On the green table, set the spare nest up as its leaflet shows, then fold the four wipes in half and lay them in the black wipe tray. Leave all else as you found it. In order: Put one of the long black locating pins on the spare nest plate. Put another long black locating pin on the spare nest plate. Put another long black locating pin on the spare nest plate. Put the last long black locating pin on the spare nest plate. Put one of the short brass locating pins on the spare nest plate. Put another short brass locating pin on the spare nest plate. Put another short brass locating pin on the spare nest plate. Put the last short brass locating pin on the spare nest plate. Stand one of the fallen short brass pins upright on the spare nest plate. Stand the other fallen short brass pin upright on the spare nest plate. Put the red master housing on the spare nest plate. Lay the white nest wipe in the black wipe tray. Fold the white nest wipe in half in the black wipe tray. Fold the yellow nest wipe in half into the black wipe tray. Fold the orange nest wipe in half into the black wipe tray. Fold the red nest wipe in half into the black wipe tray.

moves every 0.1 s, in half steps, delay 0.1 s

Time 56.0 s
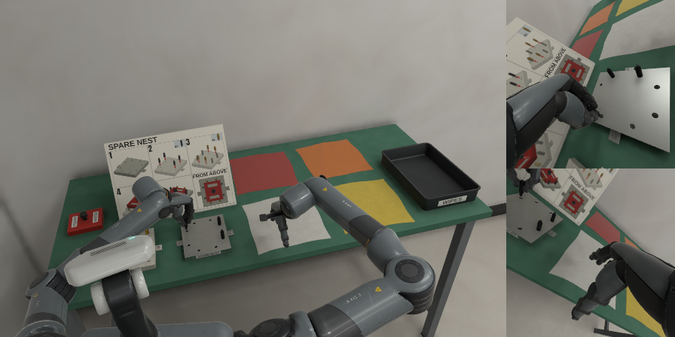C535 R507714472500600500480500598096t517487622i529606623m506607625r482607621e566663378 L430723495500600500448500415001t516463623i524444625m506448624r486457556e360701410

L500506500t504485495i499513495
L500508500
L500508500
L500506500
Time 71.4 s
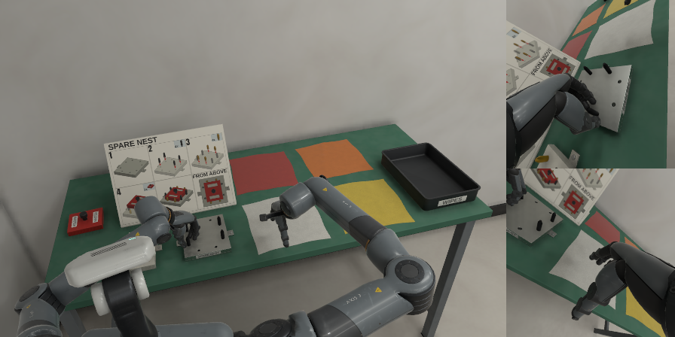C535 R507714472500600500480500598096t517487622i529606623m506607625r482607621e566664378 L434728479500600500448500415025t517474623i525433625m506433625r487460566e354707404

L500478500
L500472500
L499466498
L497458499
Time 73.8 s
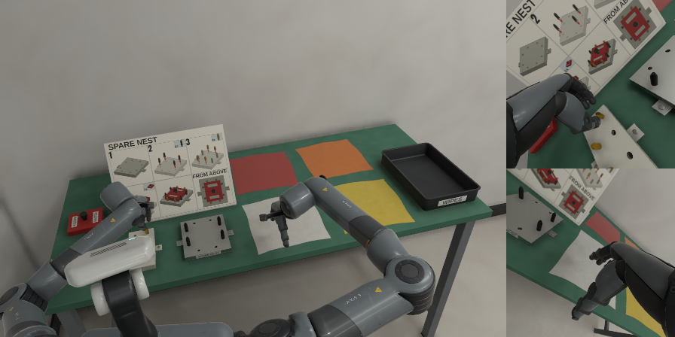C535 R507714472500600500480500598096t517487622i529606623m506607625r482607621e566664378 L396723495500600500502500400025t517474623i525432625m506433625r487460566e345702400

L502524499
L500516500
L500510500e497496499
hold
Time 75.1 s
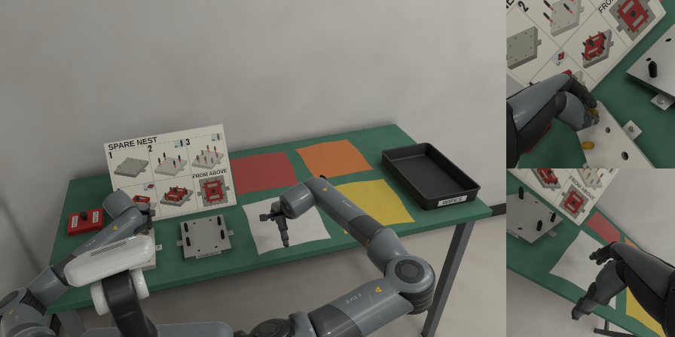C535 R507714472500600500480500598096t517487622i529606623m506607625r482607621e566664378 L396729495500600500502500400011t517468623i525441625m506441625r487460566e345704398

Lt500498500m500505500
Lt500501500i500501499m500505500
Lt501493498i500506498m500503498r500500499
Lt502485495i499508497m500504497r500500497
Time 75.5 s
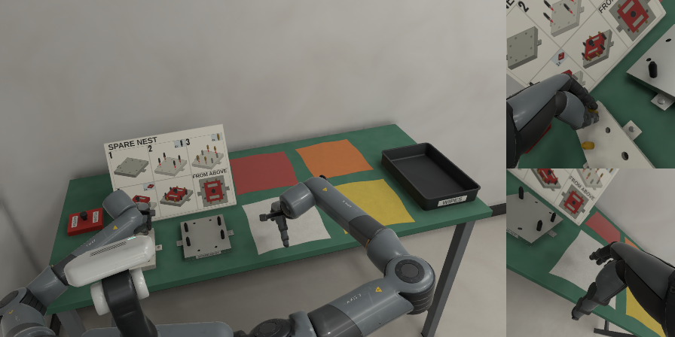C535 R507714472500600500480500598096t517487622i529606623m506607625r482607621e567664378 L396729495500600500502500400006t516467624i524445625m506446625r487460566e345704398

Lt502484495
Li499509497m500505498r500500497
Lr500500497
Lr500500497
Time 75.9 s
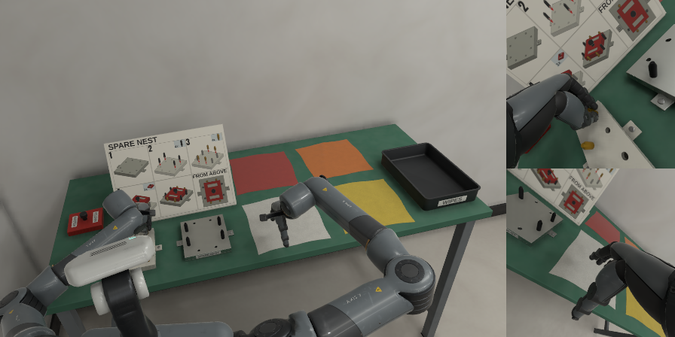C535 R507714472500600500480500598096t517487622i529606623m506607625r482607621e567664378 L396729495500600500502500400003t516465623i524445625m506446624r487460563e345704398

Lm500505497r500500497
hold
Lr500499497
hold
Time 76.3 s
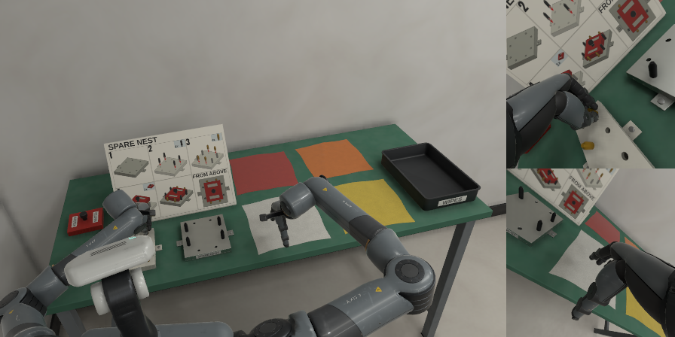C535 R507714472500600500480500598096t517487622i529606623m506607625r482607621e567664378 L396729495501600500502500400002t516465623i524446625m506446624r487460560e345704398

L500496500
L500494500r500499499
L500490500
L500486500
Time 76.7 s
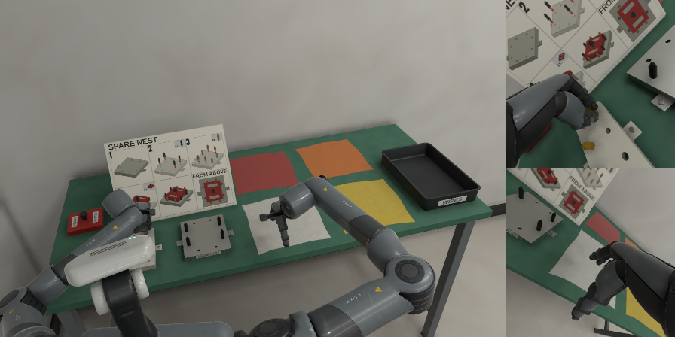C535 R507714472500600500480500598096t517487622i529606623m506607625r482607621e567664378 L396728495501600500502500400002t516465623i524446625m506446624r487458557e345703399

L500480500r500499499
L499478498
L500480500
L500484500
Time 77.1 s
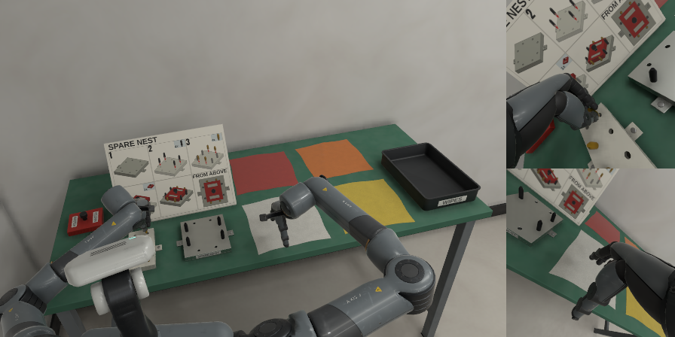C535 R507714472500600500480500598096t517487622i529606623m506607625r482607621e566664378 L396724495500600500502500400002t516465623i524446625m506446624r486457556e345702399

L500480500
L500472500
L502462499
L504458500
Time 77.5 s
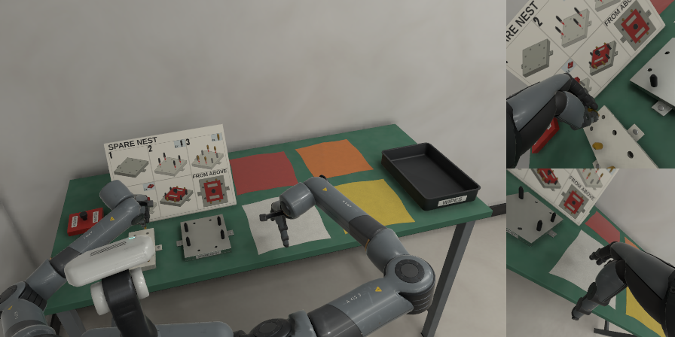C535 R507714472500600500480500598096t517487622i529606623m506607625r482607621e566664378 L396719495500600500502500400002t516465623i524446625m506446624r486457556e345700400

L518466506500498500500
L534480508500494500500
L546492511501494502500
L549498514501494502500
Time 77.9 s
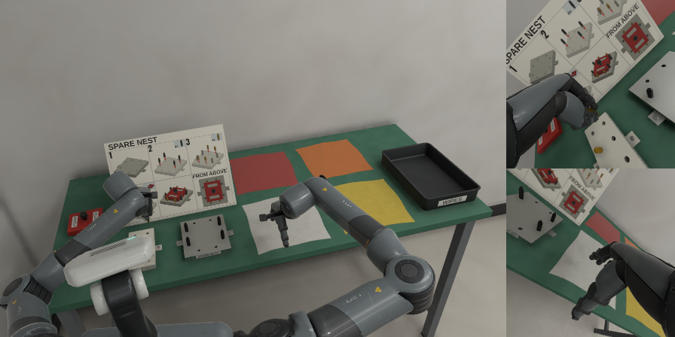C535 R507714472500600500480500598096t517487622i529606623m506607625r482607621e566664378 L402713496500600500505500400002t516465623i524446625m506446624r486457556e350697405

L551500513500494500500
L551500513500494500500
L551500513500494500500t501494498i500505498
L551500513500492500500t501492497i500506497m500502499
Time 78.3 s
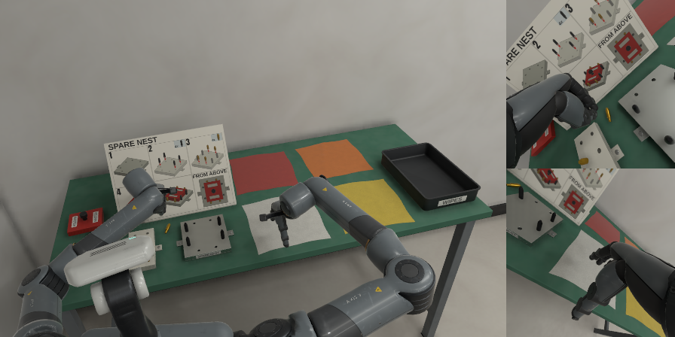C535 R507714472500600500480500598096t517487622i529606623m506607625r482607621e566664378 L412713499500600500510500400000t517459622i524449624m506450622r486457556e357697410

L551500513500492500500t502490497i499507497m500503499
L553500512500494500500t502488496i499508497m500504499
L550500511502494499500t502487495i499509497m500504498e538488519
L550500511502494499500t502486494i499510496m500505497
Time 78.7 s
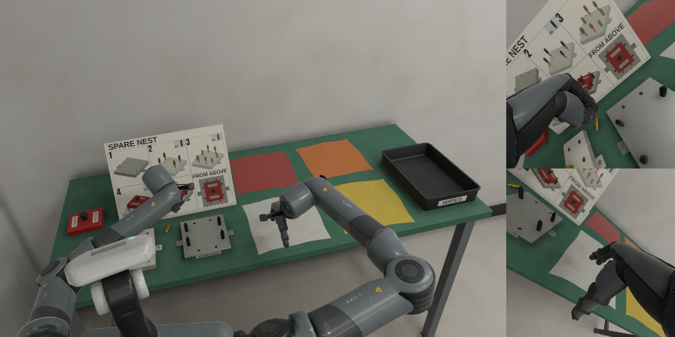C535 R507714472500600500480500598096t517487622i529606623m506607625r482607621e566664378 L424713502500600499515499401000t517458622i524449624m506451623r486457556e367695415

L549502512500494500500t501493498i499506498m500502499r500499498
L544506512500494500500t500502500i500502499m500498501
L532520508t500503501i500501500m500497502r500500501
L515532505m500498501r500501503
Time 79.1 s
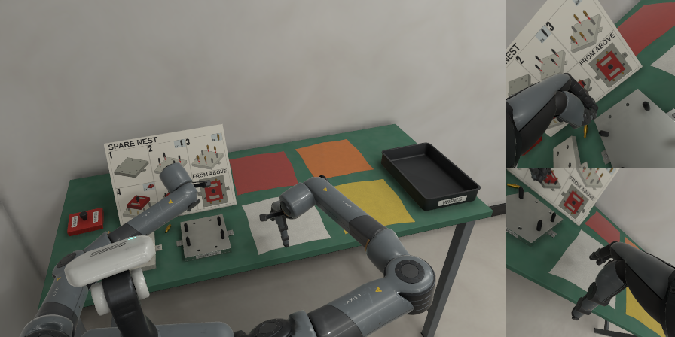C535 R507714472500600500480500598096t517487622i529606623m506607625r482607621e566664378 L434714504500600499519499402000t516460622i524449625m506450623r486457555e376693418

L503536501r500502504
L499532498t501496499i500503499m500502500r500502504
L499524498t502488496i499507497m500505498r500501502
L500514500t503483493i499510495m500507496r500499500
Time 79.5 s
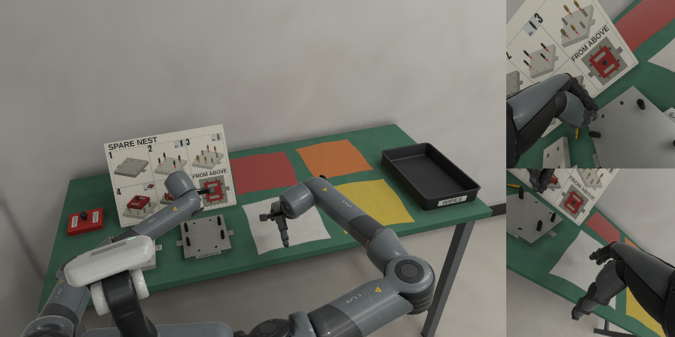C535 R507714472500600500480500598096t517487622i529606623m506607625r482607621e566664378 L435721504500600500519500402000t516461623i524449625m506449624r487459560e377696417

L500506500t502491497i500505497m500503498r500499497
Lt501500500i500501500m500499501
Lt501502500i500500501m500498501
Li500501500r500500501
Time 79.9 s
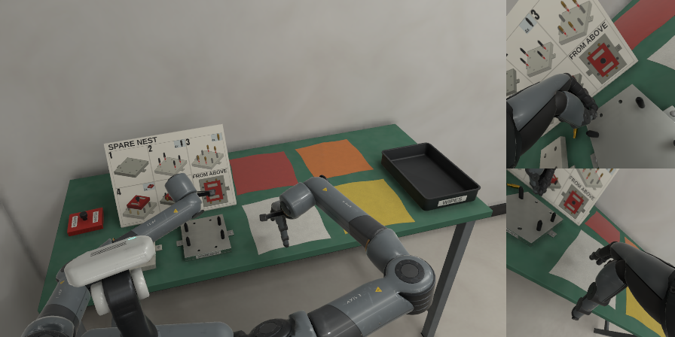C535 R507714472500600500480500598096t517487622i529606623m506607625r482607621e566664378 L435723504500600500519500402000t516460622i524449625m506450624r487458557e377697417

Lr500500502
L500496500t500502501i500498500m500497501r500501503
L500492500t500507501i501487502m500490501r500501505
L500484500t501511502i501485501m500485501r500501506
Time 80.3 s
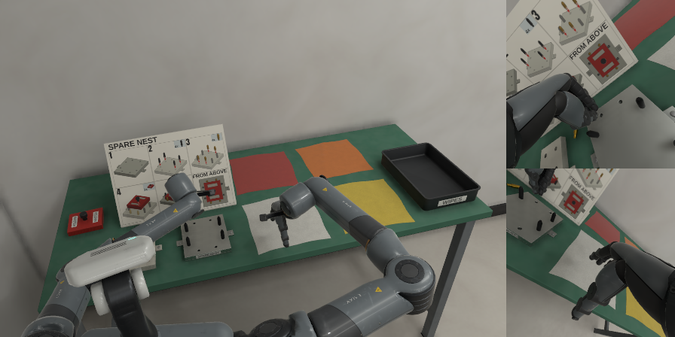C535 R507714472500600500480500598096t517487622i529606623m506607625r482607621e566664378 L435722504500600500519500402001t516463623i524446625m506446624r487459560e377697417

L499478498t500511501i502484501m500487501r500500506
L499470498i501493498m500492500r500501504
L496466495t500503500i500497499
L487472484500502500500i500500499
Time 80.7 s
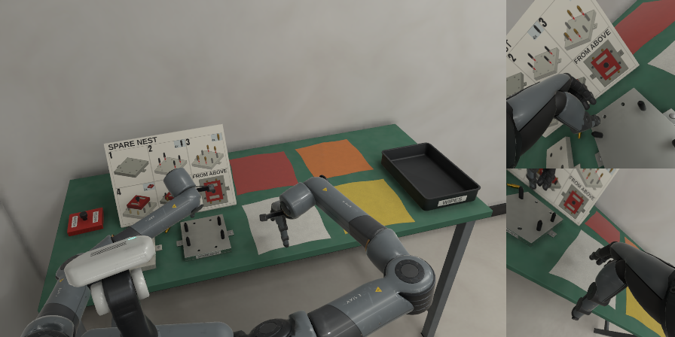C535 R507714472500600500480500598096t517487622i529606623m506607625r482607621e566664378 L435716504500600500519500402025t516474624i525433625m506433625r487460566e377694418

L476484469500504500500
L464494456500506500500
L459498450500506500500
L458502446500506500500
